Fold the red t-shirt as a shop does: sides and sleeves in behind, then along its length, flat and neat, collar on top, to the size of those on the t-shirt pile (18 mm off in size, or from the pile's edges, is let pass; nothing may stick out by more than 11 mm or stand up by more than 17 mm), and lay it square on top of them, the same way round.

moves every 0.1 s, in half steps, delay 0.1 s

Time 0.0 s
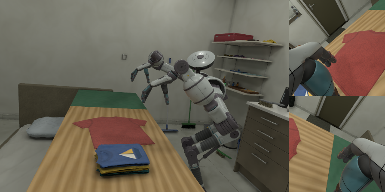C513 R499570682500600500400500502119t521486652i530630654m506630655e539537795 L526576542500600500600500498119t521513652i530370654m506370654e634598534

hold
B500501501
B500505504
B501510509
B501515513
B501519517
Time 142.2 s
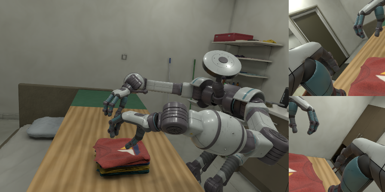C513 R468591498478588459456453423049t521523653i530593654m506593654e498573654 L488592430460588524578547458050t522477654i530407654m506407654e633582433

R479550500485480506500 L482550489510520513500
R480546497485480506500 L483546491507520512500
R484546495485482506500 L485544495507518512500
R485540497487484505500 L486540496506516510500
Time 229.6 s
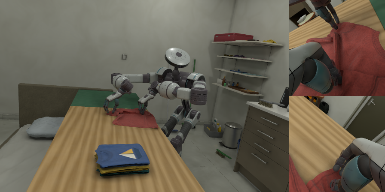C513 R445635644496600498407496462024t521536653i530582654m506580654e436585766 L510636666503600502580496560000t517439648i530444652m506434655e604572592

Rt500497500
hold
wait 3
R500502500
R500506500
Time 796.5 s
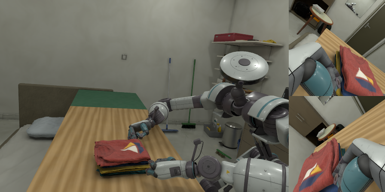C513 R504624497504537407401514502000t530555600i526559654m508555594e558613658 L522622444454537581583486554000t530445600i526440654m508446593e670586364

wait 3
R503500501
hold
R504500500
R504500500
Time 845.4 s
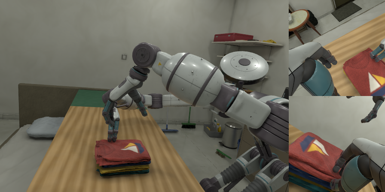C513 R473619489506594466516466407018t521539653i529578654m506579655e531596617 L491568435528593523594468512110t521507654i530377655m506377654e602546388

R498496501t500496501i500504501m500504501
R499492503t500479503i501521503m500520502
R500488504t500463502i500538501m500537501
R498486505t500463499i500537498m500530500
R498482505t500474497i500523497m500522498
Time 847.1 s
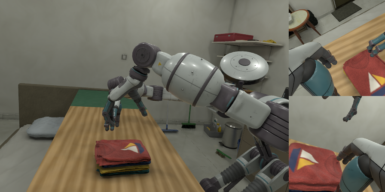C513 R473602492509597477484478404110t521492653i530623654m506623655e530582622 L491568435529593523594468512110t521507654i530377655m506377654e602546388

R500464504512530489500
R500462504512530489500
R500462504512530489500e500446500
R500460504514530488500
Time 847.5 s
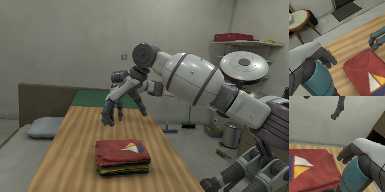C513 R473595494513598483462489408110t521492653i530623654m506623655e530573623 L491568435529593523594468512110t521507654i530377655m506377654e602546388

R502460503514530488500
R502462503514530488500
R500460504514530488500
R500462504514530488500
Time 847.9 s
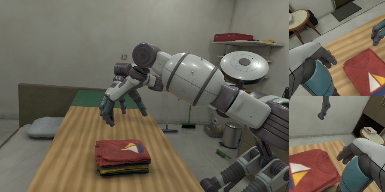C513 R473586495519597489443502418110t521492653i530623654m506623655e530562621 L491568435529593523594468512110t521507654i530377655m506377654e602546388

R499462503512530489500
R499466503512528489500e501454481
R499468503512528489500e501452481
R501468502512526489500
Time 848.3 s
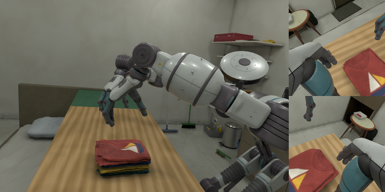C513 R473579496526596492428514432110t521492653i530623654m506623655e529553617 L491568435528593523594468512110t521507654i530377655m506377654e602546388

R501470502510524490500
R501472502509522492500
R499476503509522492500
R501476502509520492500
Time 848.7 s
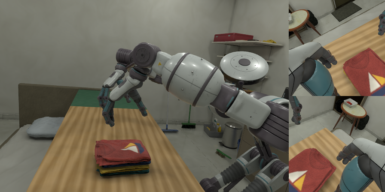C513 R474573497531595494418524447110t521492653i530623654m506623655e530546613 L491568435528593523594468512110t521507654i530377655m506377654e602546388

R500478500508516493500
R500482500508514493500
R499486503506512494500
R500492500
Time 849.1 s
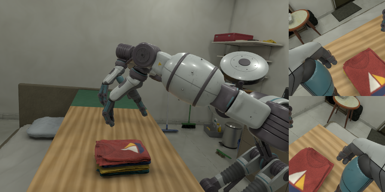C513 R474569497536593495414531459110t521492653i530623654m506623655e530541609 L491568435528593523594468512110t521507654i530377655m506377654e602546388

R500498500502502499500
hold
hold
hold
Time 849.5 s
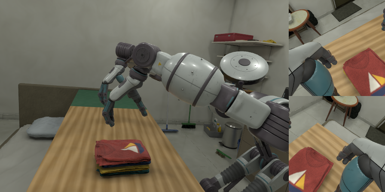C513 R474568497536593496414532461110t521492653i530623654m506623655e530540608 L491568435528593523594468512110t521507654i530377655m506377654e602546388

hold
hold
hold
hold
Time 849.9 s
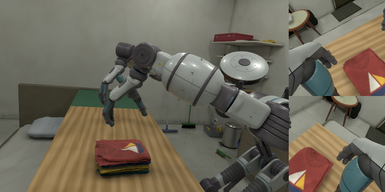C513 R474568497536593496414532461110t521492653i530623654m506623655e530540608 L491568435528593523594468512110t521507654i530377655m506377654e602546388

hold
hold
hold
hold
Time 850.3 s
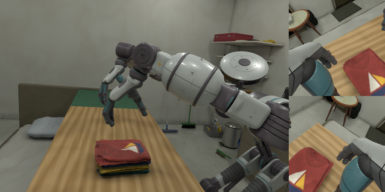C513 R474568497536593496414532461110t521492653i530623654m506623655e530540608 L491568435528593523594468512110t521507654i530377655m506377654e602546388

done
